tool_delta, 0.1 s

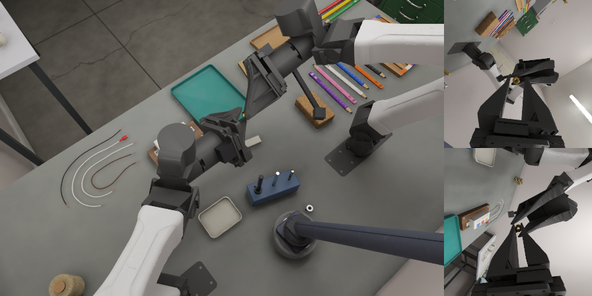R 42 557 349, -80 28 -53, 11 -80 -58, 12. L 20 558 344, 76 12 64, -32 -79 53, 28. Camera 1557, -2 90 44, 100 3 0

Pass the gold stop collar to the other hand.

R500499500500500500496 L501497500501500499480
